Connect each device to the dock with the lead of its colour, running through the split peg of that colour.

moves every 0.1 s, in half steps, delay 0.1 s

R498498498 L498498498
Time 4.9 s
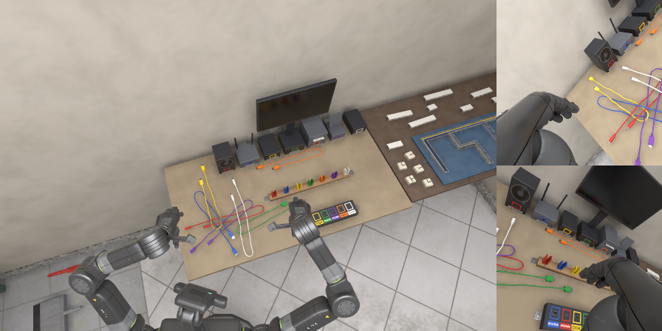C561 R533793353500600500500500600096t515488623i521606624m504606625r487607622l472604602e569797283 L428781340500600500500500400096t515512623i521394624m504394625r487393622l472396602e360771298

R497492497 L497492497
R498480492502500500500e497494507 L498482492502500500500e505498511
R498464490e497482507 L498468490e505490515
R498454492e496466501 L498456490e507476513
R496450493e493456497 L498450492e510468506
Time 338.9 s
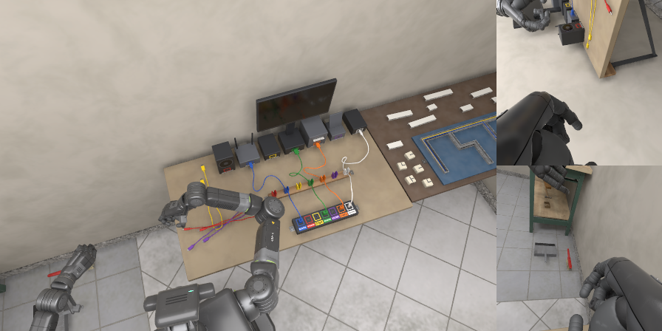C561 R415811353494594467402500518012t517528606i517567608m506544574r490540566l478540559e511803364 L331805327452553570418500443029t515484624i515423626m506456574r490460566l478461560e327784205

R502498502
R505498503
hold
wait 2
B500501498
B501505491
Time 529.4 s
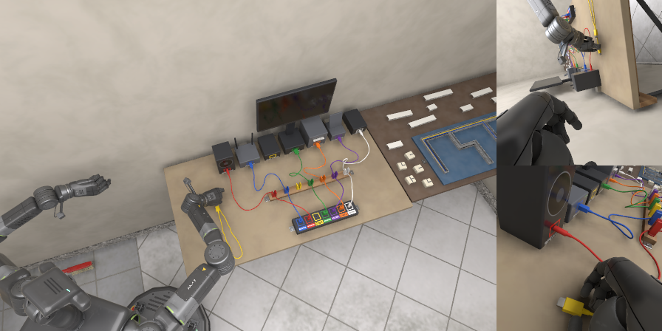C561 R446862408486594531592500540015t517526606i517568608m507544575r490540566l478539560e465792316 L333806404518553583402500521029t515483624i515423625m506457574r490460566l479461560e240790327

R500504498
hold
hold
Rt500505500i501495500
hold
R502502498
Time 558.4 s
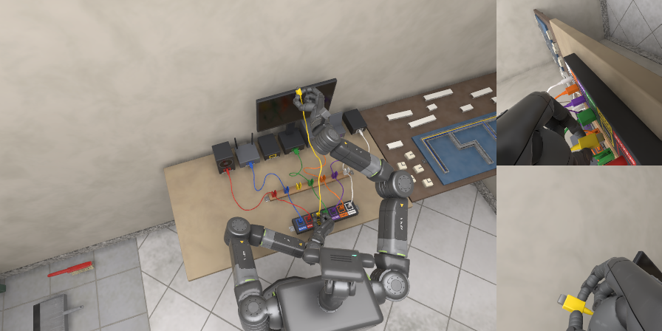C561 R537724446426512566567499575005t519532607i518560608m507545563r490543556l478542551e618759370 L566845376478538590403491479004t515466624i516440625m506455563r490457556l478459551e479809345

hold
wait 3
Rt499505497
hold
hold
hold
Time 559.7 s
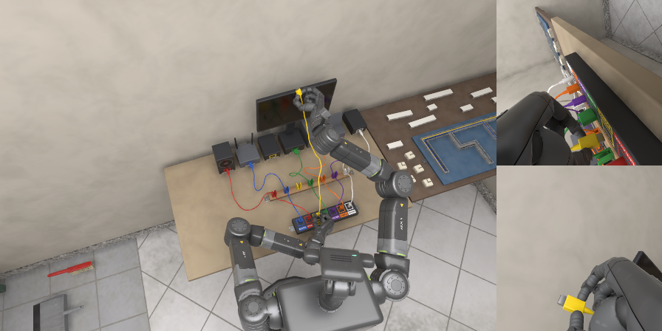C561 R537724446426512566567499575005t518532607i518560608m507545563r490543556l478542551e618759370 L566845375477539589403494478004t515466624i516440625m506455563r490457556l478459551e479810344

L500500498503490485500
L498498498502494491500
hold
hold
Lt503479492i504522491
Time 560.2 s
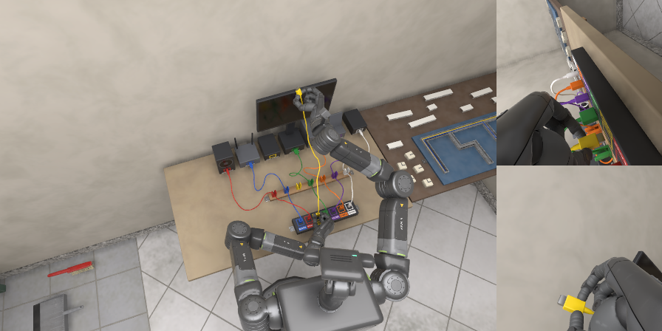C561 R537724446426512566567499575005t518532607i518560608m507545563r490543556l478542551e618759370 L566846375476540588404503472004t515466624i516441625m506455563r490457556l478459551e479814343

hold
hold
hold
Lt509480492i495521490
Lt511480493i494521490
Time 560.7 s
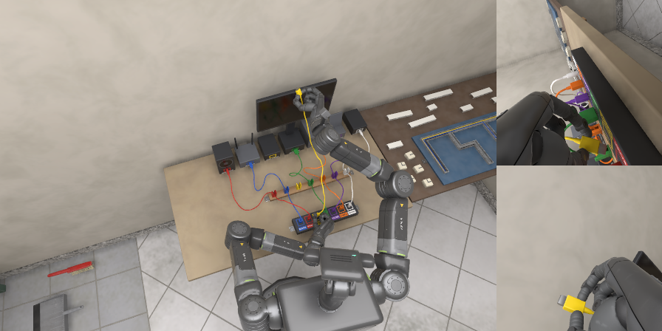C561 R537724446426512566567499575005t518532607i518560608m507545563r490543556l478542551e618759370 L566846375476540588404503472000t511465623i525443625m506455563r490457556l478459551e479814343

hold
Li503519492
Lt504477491i501520491
hold
hold
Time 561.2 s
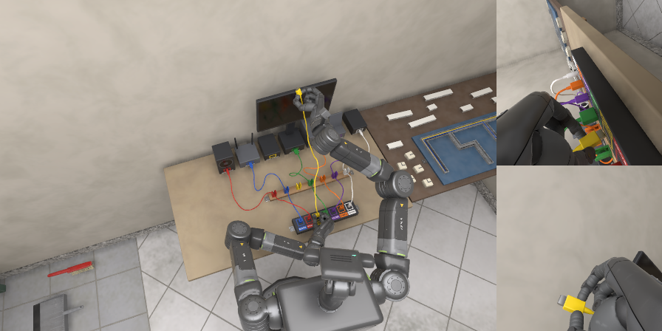C561 R537724446426512566567499575005t518532607i518560608m507545563r490543556l478542551e618759370 L566846375476540588404503472004t520467624i518441625m506455563r490457556l478459551e479814343

L502500498502498500500
L503502497
L503506497502498502500
L500508498
L498512498
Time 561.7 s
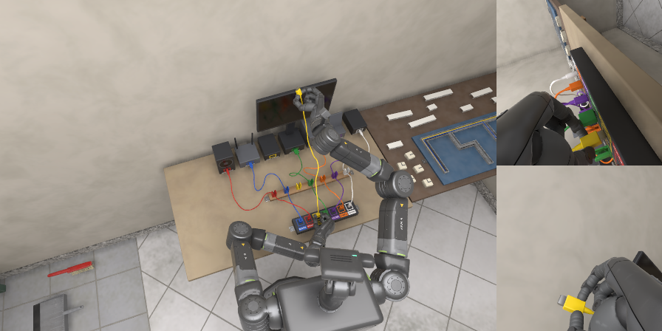C561 R537724446426512566567499575005t518532607i518560608m507545563r490543556l478542551e618759370 L567846375474538589404503471004t519467624i519441626m506455563r490457556l478459551e480815342

L497514497
L497512497
hold
hold
hold
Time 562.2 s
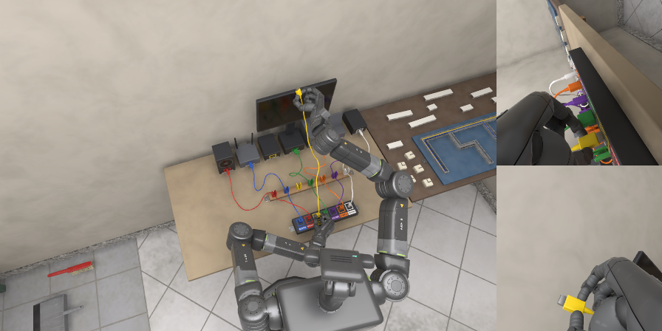C561 R537724446426512566567499575005t518532607i518560608m507545563r490543556l478542551e618759370 L567847375474538589404503471003t516466624i519440626m506455563r490457556l478459551e481816342

hold
hold
Lt507479492i501523490
hold
hold
Li503521491
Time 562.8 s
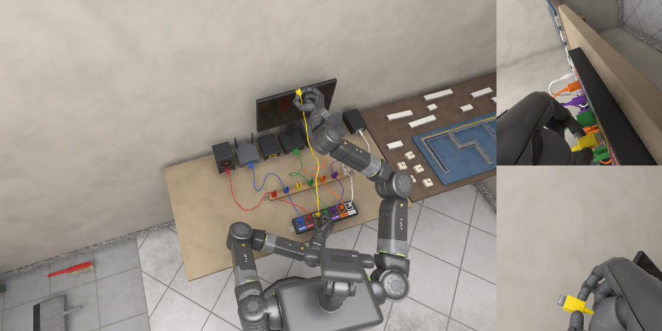C561 R537724446426512566567499575005t518532607i518560608m507545563r490543556l478542551e618759370 L567847376474538589404503471004t516466624i516441625m506455563r490457556l478459551e481816342

hold
hold
L499490496e501490506
L499476496500500500500e502484508
L502476498e501488506
L500488498502500500500t500479492e500496502
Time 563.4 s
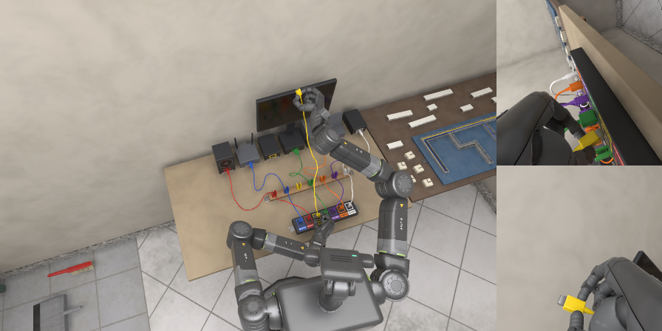C561 R537724446426512566567499575005t518532607i518560608m507545563r490543556l478542551e618759370 L567845375474538589404503471004t521466624i516441625m506455563r490457556l478459551e481814343

hold
Lt497480492
hold
hold
hold
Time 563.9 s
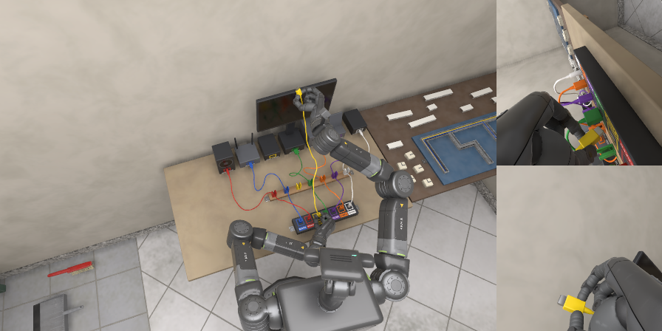C561 R537724446426512566567499575005t518532607i518560608m507545563r490543556l478542551e618759370 L567844375474538589404503471003t521466624i516441625m506455563r490457556l478459551e481814343

Lt497479492
hold
L500498498
hold
hold
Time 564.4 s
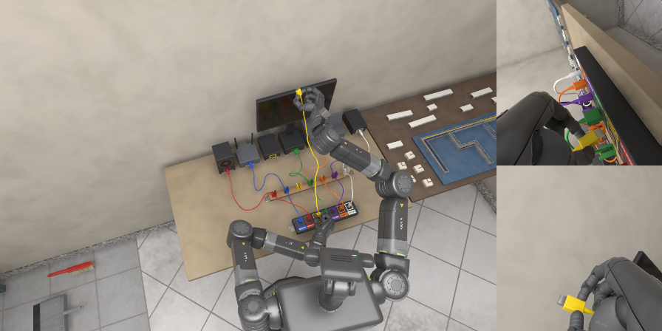C561 R537724446426512566567499575005t518532607i518560608m507545563r490543556l478542551e618759370 L567844375474538589404503471003t519466624i516440625m506455563r490457556l478459551e481814343

hold
Li504522491
L498500498496504511500
L496500501491508524500t499480493
L494500501488510529500
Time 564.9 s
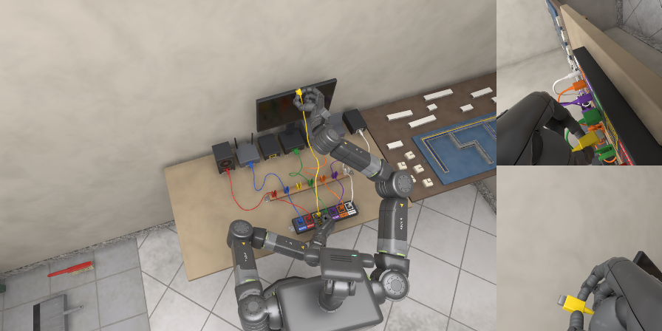C561 R537724446426512566567499575005t518532607i518560608m507545563r490543556l478542551e618759370 L567844375474538589404500472003t518466624i516440625m506455563r490457556l478459551e481813344

Rt501505498i501493496 L494500501490510527500
L496500499493506516500
hold
L500498498
hold
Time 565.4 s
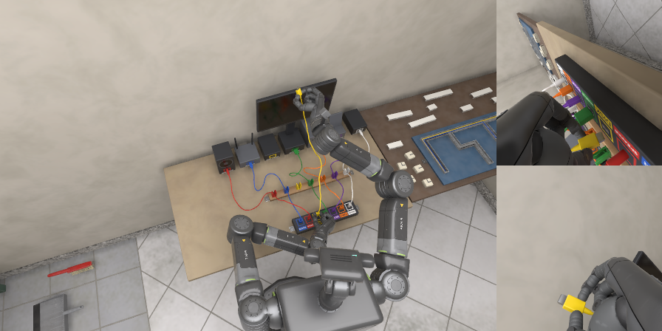C561 R537724446426512566567499575005t518532607i518560608m507545563r490543556l478542551e618759370 L566845376473539588404480479004t515467624i516441625m506455563r490457556l478459551e482807346

hold
Lt503478492
hold
hold
L499498496503500493500e494500499
L499500496505500485500
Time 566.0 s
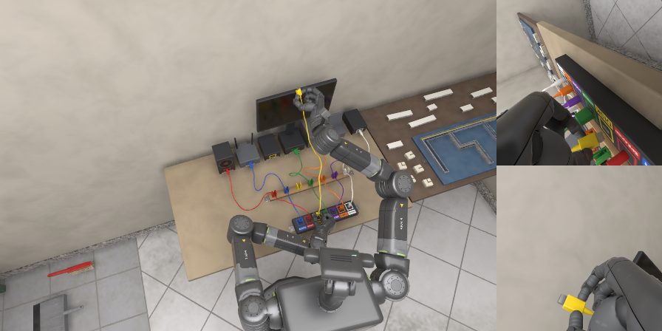C561 R537724446426512566567499575005t519532607i518560608m507545563r490543556l478542551e618759370 L566845376473539588404481479004t515467624i516441625m506455563r490457556l478459551e482807346

L497502495505502478500
L497502495505502478500
L497500497505500485500
hold
L500498498
